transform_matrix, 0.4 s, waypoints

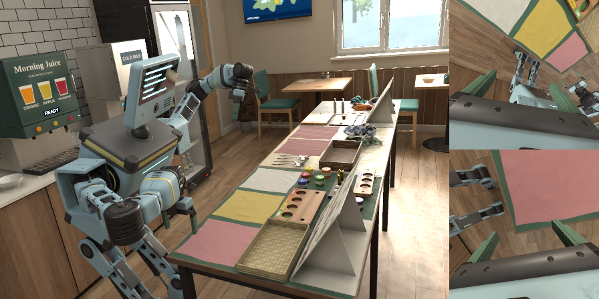R 315 -112 95, 0 0 -100, 100 -5 0, 110. L 349 408 371, -17 -30 -94, 36 -91 22, 110. Base. Camera 991 -1041 769, -42 85 -33, 91 40 -12
right matrix: 0.052 0.999 -0.001 0.315 0.999 -0.052 0.000 -0.112 0.000 -0.001 -1.000 0.095; gripper: 0.110
left matrix: 0.918 0.356 -0.174 0.349 0.295 -0.907 -0.301 0.408 -0.264 0.225 -0.938 0.371; gripper: 0.110
base: 0.000 0.000 0.000

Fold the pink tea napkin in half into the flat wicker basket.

left matrix: 0.841 0.421 -0.341 0.294 0.220 -0.841 -0.495 0.386 -0.495 0.341 -0.799 0.295
